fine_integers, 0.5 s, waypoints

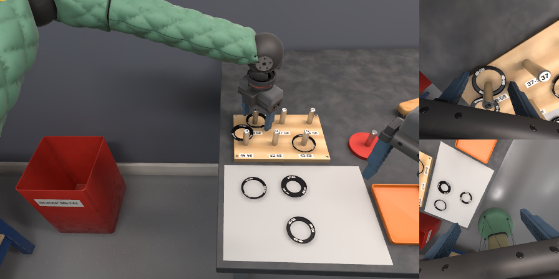R 639 -50 1109, 0 0 -100, 0 -100 0, 110. L 783 356 847, 0 0 -100, 7 -100 0, 72. Camera 341 -50 1441, 37 54 -75, 80 -60 -4
63930,-4955,110912,31392,-13,-37,11000,78301,35617,84702,-31395,-1088,13,7201

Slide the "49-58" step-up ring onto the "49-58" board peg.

63959,-4923,110919,31399,-17,-19,11000,78393,35604,87993,-31384,-1104,-39,7207
